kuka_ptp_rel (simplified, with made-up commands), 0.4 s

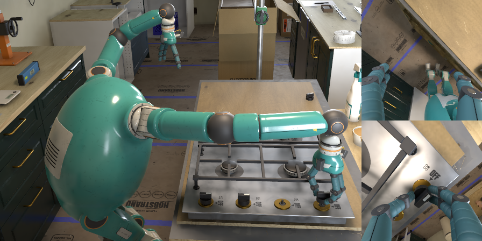R joints 86 111 -70 51 107 -95 48, 350 -745 98, -6 -2 -100, 10 -99 2, 24, tips 0 -21 144, 12 20 146, -12 21 146. L joints 121 78 -54 104 -66 115 -29, 446 242 231, 0 1 -100, 0 -100 -1, 126, tips 0 75 145, 12 -74 147, -12 -74 147. Torso joints 385. Base. Camera -511 -1363 868, 47 76 -45, 83 -55 -5

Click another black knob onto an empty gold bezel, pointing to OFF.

R: PTP_REL {A1 -1.01, A2 0.10, A3 -0.92, A4 0.75, A5 1.30, A6 1.58, A7 0.20}
R: GRIP(9.8)
